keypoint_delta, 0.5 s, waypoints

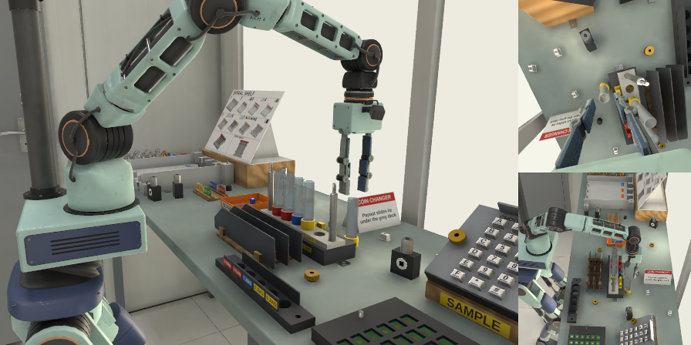R 217 222 908, 0 100 0, -87 0 -50, 44. Base. Camera 383, 0 21 98, 100 0 0

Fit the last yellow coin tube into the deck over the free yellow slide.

R500540500501499501501499501 B500500500
